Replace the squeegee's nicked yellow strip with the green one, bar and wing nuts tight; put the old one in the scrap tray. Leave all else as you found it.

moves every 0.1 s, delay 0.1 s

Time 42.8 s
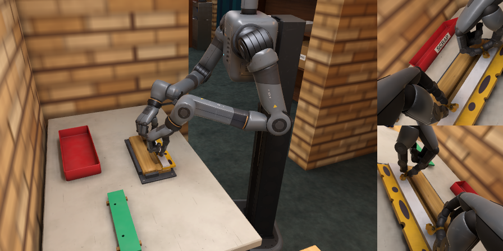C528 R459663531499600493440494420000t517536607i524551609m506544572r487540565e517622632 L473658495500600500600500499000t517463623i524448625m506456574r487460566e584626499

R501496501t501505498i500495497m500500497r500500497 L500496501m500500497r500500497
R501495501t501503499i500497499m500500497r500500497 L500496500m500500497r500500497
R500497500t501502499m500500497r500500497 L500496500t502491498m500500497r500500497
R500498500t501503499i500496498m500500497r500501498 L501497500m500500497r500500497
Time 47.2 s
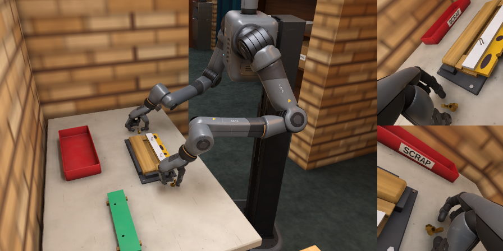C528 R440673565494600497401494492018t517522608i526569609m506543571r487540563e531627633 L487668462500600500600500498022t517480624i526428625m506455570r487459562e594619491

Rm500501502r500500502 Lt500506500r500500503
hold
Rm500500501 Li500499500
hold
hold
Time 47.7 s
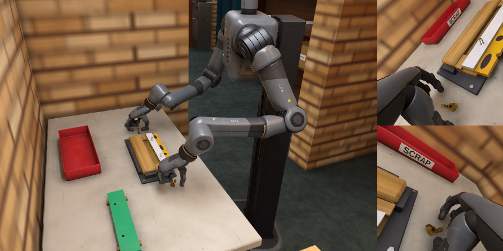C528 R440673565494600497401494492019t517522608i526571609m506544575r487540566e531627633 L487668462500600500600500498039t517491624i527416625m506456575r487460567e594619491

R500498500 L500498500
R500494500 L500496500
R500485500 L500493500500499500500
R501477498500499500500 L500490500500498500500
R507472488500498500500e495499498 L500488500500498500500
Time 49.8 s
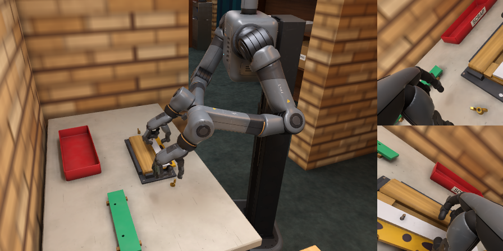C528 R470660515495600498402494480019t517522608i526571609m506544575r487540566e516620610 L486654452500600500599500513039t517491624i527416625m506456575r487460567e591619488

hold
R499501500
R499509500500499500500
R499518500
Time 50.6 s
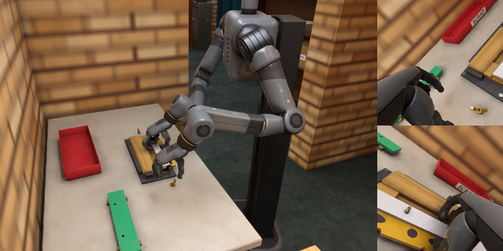C528 R469667515494600498402494480019t517522608i526571609m506544575r487540566e517620610 L486653452500600500599500513039t517491624i527416625m506456575r487460567e591619488

R500503500t500499500
hold
Rt500502500i500498500
Rt500504500i499495500
hold
Rt500504500i499495500
Ri499495500
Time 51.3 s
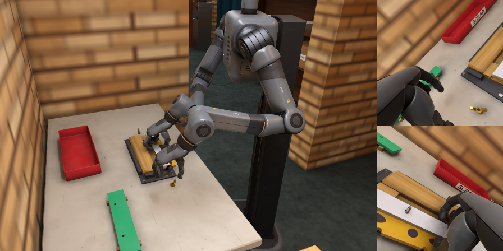C528 R469667515494600498402494480015t517525607i526568609m506544575r487540566e517620610 L486653452500600500599500513039t517491624i527416625m506456575r487460567e591619488

Rt500497500
Rt500498500i500499500
Rt501505498i500495497m500500499r500500499
Rt501512497i499489495m500500497r500500497
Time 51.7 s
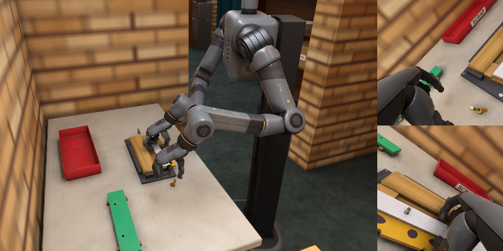C528 R469667515494600498402494480015t517524608i526566609m506544575r487540566e517620610 L486653452500600500599500513039t517491624i527416625m506456575r487460567e591619488

Rt502516495i499485493
Rt502514495i499487494m500500497r500500497
Rt502514495i499486494m500500497r500500497
Rm500500497
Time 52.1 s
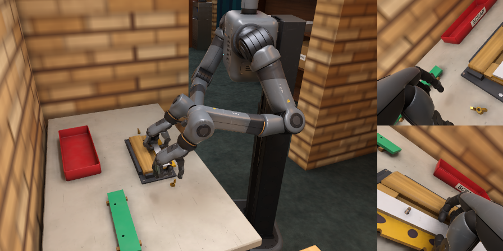C528 R469667515494600498402494480011t517527607i526565608m506544571r487540563e517620610 L486653452500600500599500513039t517491624i527416625m506456575r487460567e591619488

R500502501i499485493m500500497r500500497
R500500501t502514494m500500497r500500497
R500498501
R500495501m500500497r500501498
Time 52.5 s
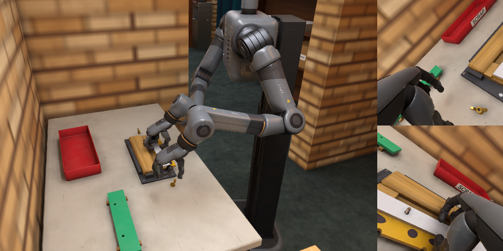C528 R469667515495600498402494480011t517527608i526565609m506544568r487540559e517620610 L486654452500600500599500513039t517491624i527416625m506456575r487460567e591619488

R500490500
R500486500m500500497r500501499
R500484500
R500483500m500501498r500501499e495497501
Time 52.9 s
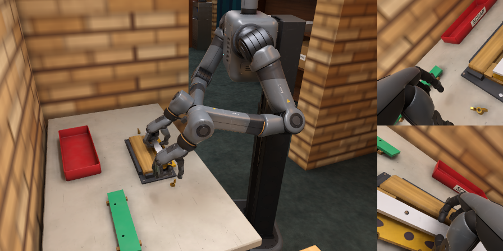C528 R469663515495600498402495480011t517527608i526565609m506544565r487541558e517620610 L486653452500600500599500513039t517491624i527416625m506456575r487460567e591619488

R500480500500502500500e490494500
R499477502500505500500e486492500 L500499502
R494478514500508499500e490495506 L498498510500498500500
R488482529500510499500e496500514 L496498521500495501500
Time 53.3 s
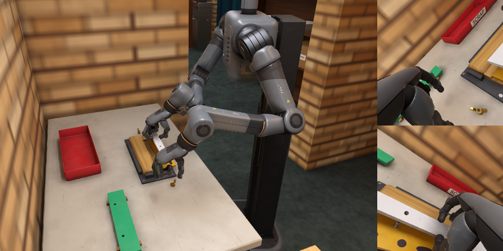C528 R469654516495600498401495484012t517527608i526565609m506545563r487542557e513618610 L486653452500600500599500513039t517491624i527416625m506456575r487460567e591620488

R483489541500512500500e501504523 L493499534499493501500
R480495549500512500500e503505527 L492500543499492501500
R479498551500512500500e504504529 L490501548500492501500e501504518
R479499550500512500500e504502529 L490501550500492501500e502500507
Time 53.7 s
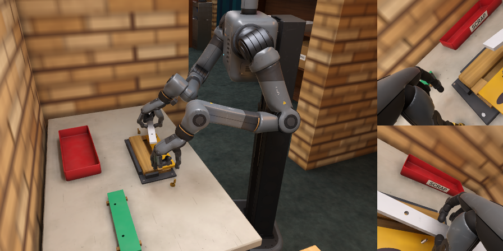C528 R461650534495600498400495502012t517527608i526565609m506545563r487542557e513619619 L482653468499600500597501524039t517491624i527416625m506456575r487460567e590623497

R479500548501512500500e506503526 L490502550500491501500e500501505
R479500549501512500500e510504522 L490503549500491501500e496503504
R479499549500512500500 L490502549500491501500e491505508
R480499548500511500500 L491502547500492501500e488506505
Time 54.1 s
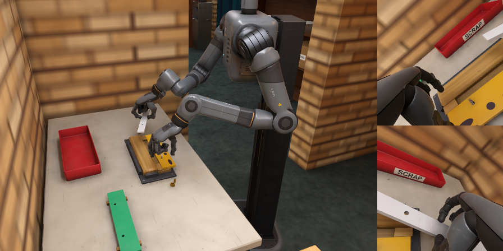C528 R450650558495600499402496522012t517527608i526565609m506545563r487542557e516621633 L477654492497600499592503538039t517491624i527416625m506456575r487460567e589624501

R482499544500510500500 L491502543500493501500e486506502
R483499539501510500500 L493502538500493501500e484506498
R486499532501508500500 L494501531500494500500e485505501
R489499527500507500500 L495501525500496500500e485505500
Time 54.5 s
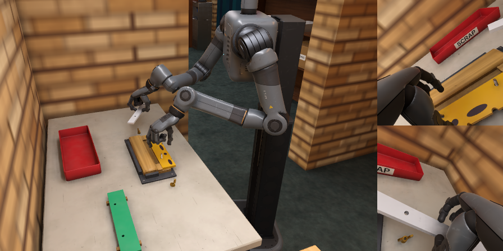C528 R443650573496600500406496534012t517527608i526565609m506545563r487542557e518620639 L473655507496600498588504547039t517491624i527416625m506456575r487460567e584626501

R491499522500505501500 L496501520500497500500e487503496
R493499516500504501500 L497501516500497500500e490503498
R496499508
L500500502
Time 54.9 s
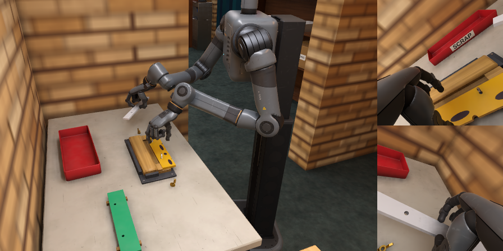C528 R439650582495600500409496541012t517527608i526565609m506545563r487542557e518620643 L471655515496600498586504551039t517491624i527416625m506456575r487460567e578628500

R501499500
hold
L500501500
L500509500
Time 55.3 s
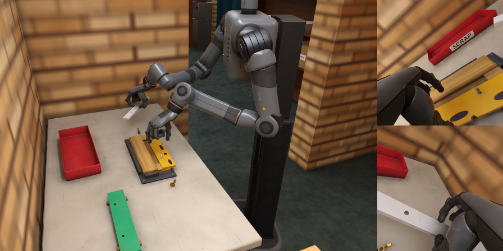C528 R439650582495600500409495541012t516527608i526565609m506545563r487542557e519620643 L472655515496600498586504551039t517491624i527416625m506456575r487460567e578628501

L500517500
L501519500
L500518500
L500514500
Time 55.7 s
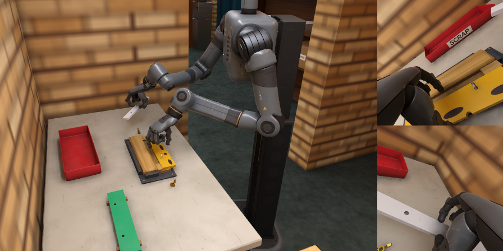C528 R439650582495600500409495541012t517527608i526565609m506545563r487542557e519620643 L472662515497600498586504551039t517491624i527416625m506456575r487460567e579628500

L500511499
hold
hold
L500501500
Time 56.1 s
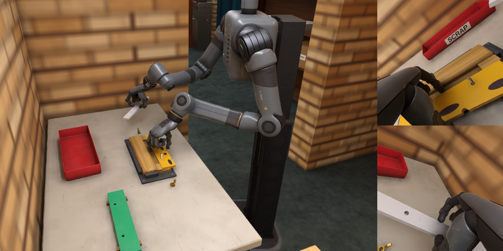C528 R439650582495600500409495541012t517527608i526565609m506545563r487542557e519620643 L471665515496600498586504551038t517491624i527417625m506456575r487460567e580627500

Li500498500
Lt500499500i500503500
Lt500497500i499505500
hold
Lt500497500i500500501
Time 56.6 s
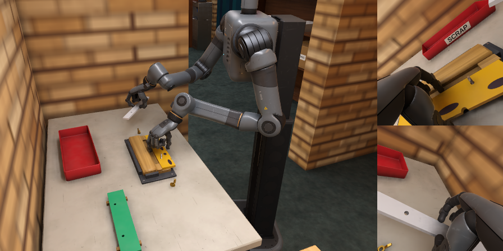C528 R439650582495600500409495541012t516527608i526565609m506545563r487542557e519620643 L471666515496600498586504551037t517491624i527419625m506456575r487460567e580627500

Lt500497500i500498500
Lt500502500
Lt500496500i499508499m500500499r500500499
Lt501489499i499515498m500500497r500500497
Lt501482498i498520497
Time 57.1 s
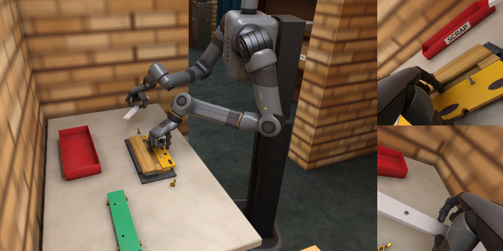C528 R439650582495600500409495541012t516527608i526565609m506545563r487542557e519620643 L471666515496600498586504551033t517488624i526421625m506456574r487460566e580627500

Lm500500497r500500497
L501499500t502481497i499519496m500500497r500500497
L501498500m500500497r500500497
L500496500m500500497r500500497
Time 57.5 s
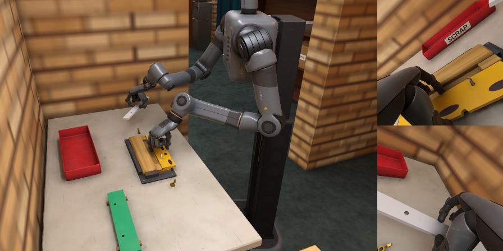C528 R439650582495600500409495541012t516527608i526565609m506545563r487542557e519620643 L471666515496600498586504551031t516487624i526423625m506456570r487460562e580627500

L500494500m500500497r500500497
L500493500
L500491500m500500497r500499497
L500489500
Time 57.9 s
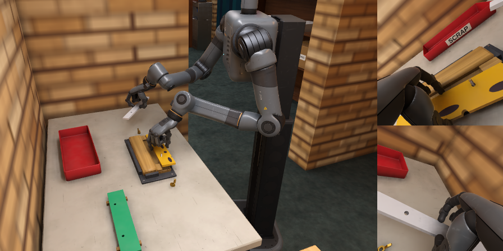C528 R439650582495600500409495541012t516527608i526565609m506545563r487542557e519620643 L471663515497600498586504551031t516487623i526423625m506456567r487460559e580627501

L500488500
L501488500m500499498r500499499
L501488501
L500488501
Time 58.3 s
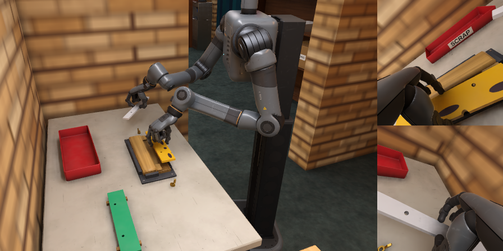C528 R439650582495600500409495541012t516527608i526565609m506545563r487542557e519620643 L471658515496600498586504551031t516487623i526423625m506456564r487458557e579628501

L500488500e497501497
L500488500
L496485499
L489482497
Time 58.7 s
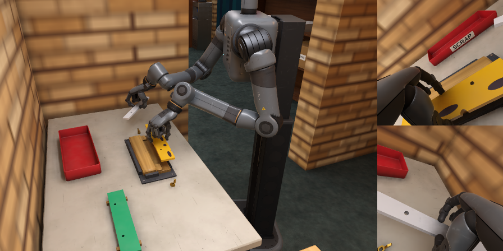C528 R439650582495600500409495541012t516527608i526565609m506545563r487542557e519620643 L471654515496600498586504551031t515487623i526423625m506455564r487458557e578628501

L475487493500499500500
L462494489e461506498
L453499487e454503491
L449500486500499500500t504481498i498519496r500499500e452500492
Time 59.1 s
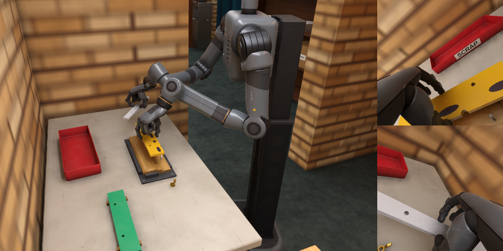C528 R439650582495600500409495541012t517527608i526565609m506545563r487542557e519620643 L459649511497600498585504552031t515487623i526423625m506455564r487458557e566630501

L448501486e453497497
L448501486500499501500e455495499
L448501489500499501500e455492500
L448502492e455489502
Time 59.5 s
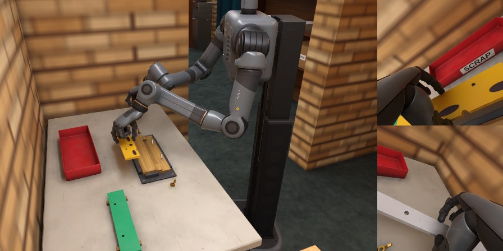C528 R439650582495600500409495541012t516527608i526565609m506545563r487542557e519620643 L436650505497600498585504553031t516487624i526423625m506455564r486457557e545629498

L447504498500499501500e454486503
L447505504e454482502
R500499500500500499500 L448505507500499501500e454479505
L450505508500499501500
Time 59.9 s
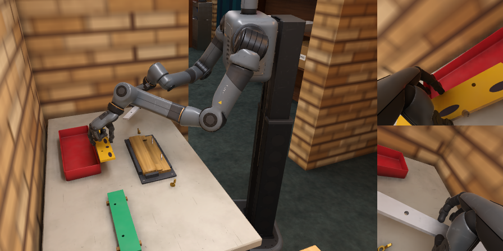C528 R439650582495600500409495541012t516527608i526565609m506545563r487542557e519620643 L413652505497600498584503554031t516487624i526423625m506455564r486457557e525623499

L455505508500499501500
L460504508e464473510
L466504506e469473506
L472503503500499501500e474475508
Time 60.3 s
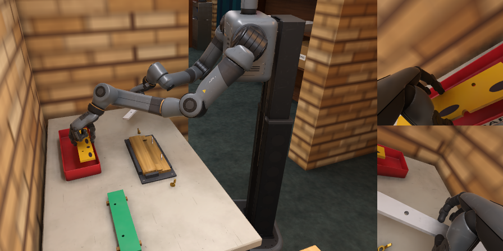C528 R439650582496600500409496541012t516527608i526565609m506545563r487542557e518620643 L394654508498600498584503555031t516487624i526423625m506455564r486457557e507612504

L479502503
L485501503
L492500501
L498499500
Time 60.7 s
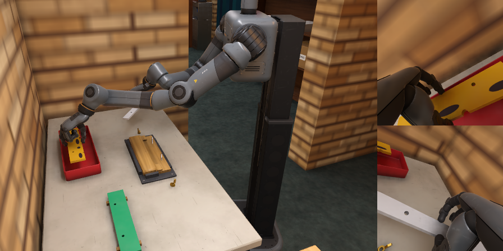C528 R439650582496600500409496541012t516527608i526565609m506545563r487542557e518620643 L386655509497600498583503555031t516487624i526423625m506455564r486457557e498603508

hold
hold
L504509503
L507519506
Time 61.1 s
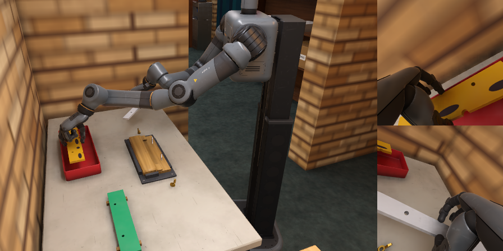C528 R439650582496600500409496541012t516527608i526565609m506545563r487542557e518620643 L386656509497600498583504555031t516487624i526423625m506455564r486457557e497602508

L506524504499499500500
Rt504515494r500501499 L502523502
L500519500
L500514500
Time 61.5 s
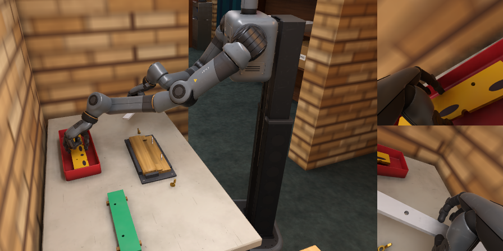C528 R439650582496600500409496541012t517527608i526565609m506545563r486543556e518620643 L387666510497600498583504556031t516487624i526423625m506455564r486457557e498603511

L500507500
hold
Lt504481498
hold
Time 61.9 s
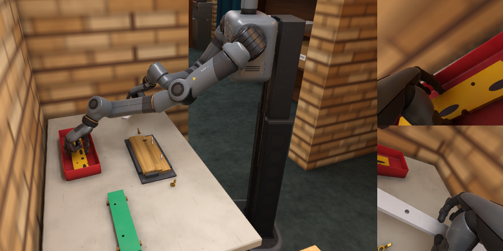C528 R439650582496600500409496541012t518527608i526565609m506545563r486543556e518620643 L387669510497600498583504556031t516487624i526423625m506455564r486457557e497602513

hold
hold
Lt502490499i499510498
L501499500t499500500i500501500
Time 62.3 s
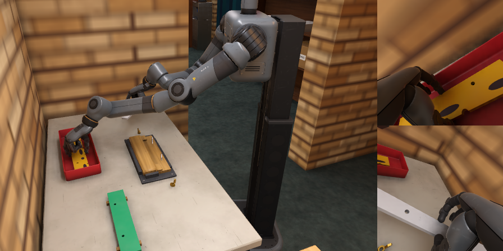C528 R439650582496600500409496541012t518527608i526565609m506545563r486543556e518620643 L387669510497600498583504556032t517487624i526423625m506455564r486457557e497602512

Lt500501500i500499500
Lt500501500i500498500
Lt500501500i500498500
Lt500503500i500497500
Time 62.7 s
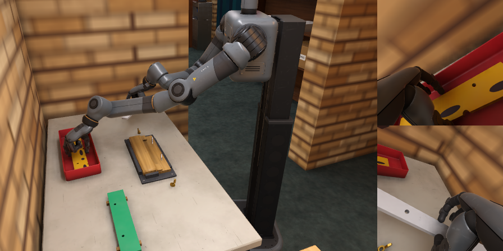C528 R439650582496600500409496541012t518527608i526565609m506545563r486543556e518620643 L387669510497600498583504556034t517489624i526421625m506455564r486457557e497602512

Li500495500m500501504r500501504
Rt502515493i499486493 Lt500502500m500500506r500502506
Lm500500506r500503507
Lm500500506r500502506
L500499500t500499500m500500505
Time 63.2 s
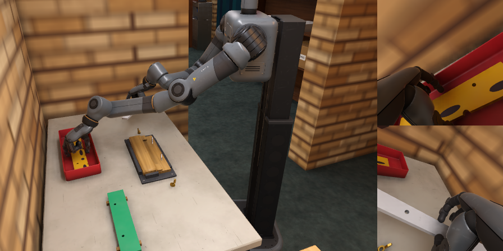C528 R439650582496600500409496541011t517527608i526565609m506545563r486543556e518620643 L387669510497600498583504556039t516492624i527417625m506456569r487459562e497602512

L500497500m500501504r500500503
L500489500
L501479500
L502469498500501500500m500500501
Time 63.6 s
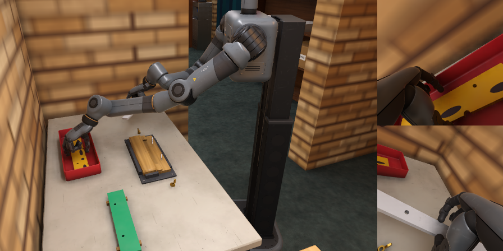C528 R439650582496600500409496541011t517527608i526565609m506545563r486543556e518620643 L387667510497600498583504556038t516491624i527416625m506456574r487460566e497603511

L505460494
L512464483
L523478469
L530492459500501499500
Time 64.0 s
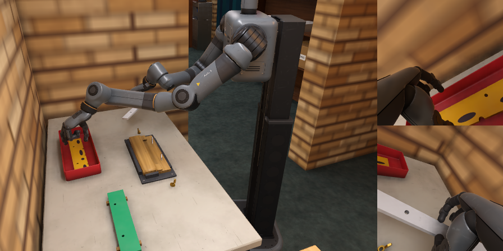C528 R439650582496600500409496541011t517527608i526565609m506545563r486543556e518620643 L390652507496600498583504555038t516491624i527416625m506456575r487460567e501606505

L532498455e530518466
L532501455
L532501455
L532501456501500499500
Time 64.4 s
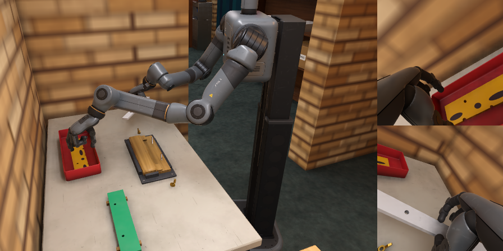C528 R439650582496600500409496541011t517527608i526565609m506545563r486543556e518620643 L403650489497600498584504555038t516491624i527416625m506456575r487460567e515615491

L532501456
L532501456
L532501455500501500500
L531500455
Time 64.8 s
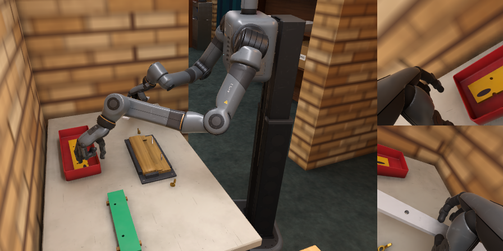C528 R439650582496600500409496541011t517527608i526565609m506545563r486543556e518620643 L418650470497600499584503555038t516491624i527416625m506456575r487460567e529618481

L531500456
L532501456e530496479
L532501456500500499500
L531502456
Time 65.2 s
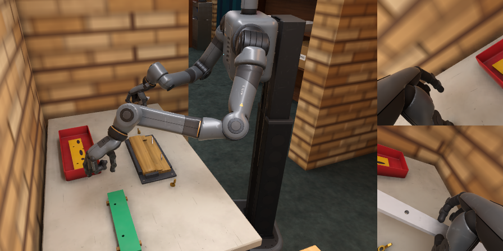C528 R439650582496600500409496541011t517527608i526565609m506545563r486543556e518620643 L431650451497600499584503554038t516491624i527416625m506456575r487460567e542618472

L530505456500501500500
L529507459
L527508463
L523508469
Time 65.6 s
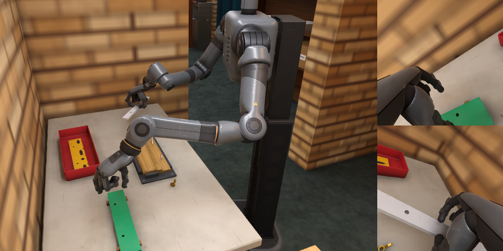C528 R439650582496600500409496541011t517527608i526565609m506545563r486543556e518620643 L445652432497600499585503553038t516491624i527416625m506456575r487460567e554615467

L518507474
L514506480
L511505485
L507502490
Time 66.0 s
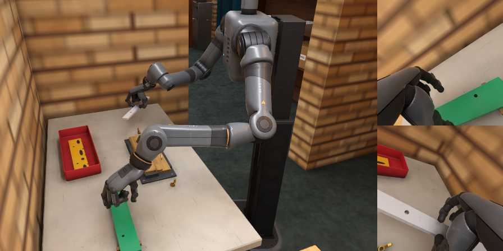C528 R439650582496600500409496541011t517527608i526565609m506545563r486543556e518620643 L453656420497600499585503553038t516491624i527416625m506456575r487460567e560614464

hold
hold
L500500501
hold
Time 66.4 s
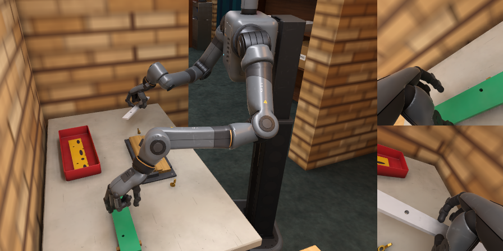C528 R439650582496600500409496541011t517527608i526565609m506545563r486543556e518620643 L455656418497600499585503553038t516491624i527416625m506456575r487460567e561613464

hold
L498509501500501500500t500504500i500497500
L495518501500502500500
L494522501500502500500
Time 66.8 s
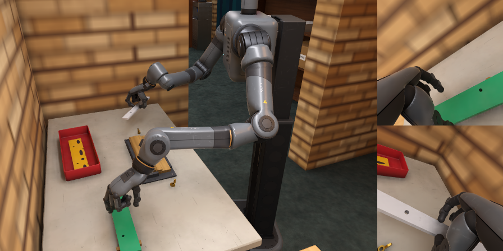C528 R439650582496600500409496541011t517527608i526565609m506545563r486543556e518620643 L455658418497600499585503553039t516491624i527416625m506456575r487460567e561613464

L495521501
L498517501500501500500i500499500
L500511500
L500506500
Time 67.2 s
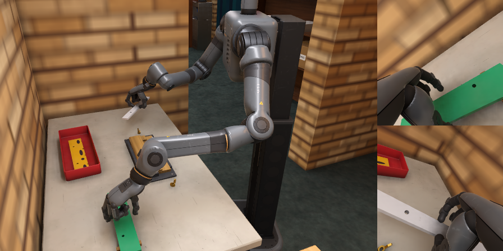C528 R439650582496600500409496541011t517527608i526565609m506545563r486543556e518620643 L453667418498600499586503550043t516495624i527413625m506456575r487460567e558615466

hold
hold
hold
L501499500t501497500i500505500
hold
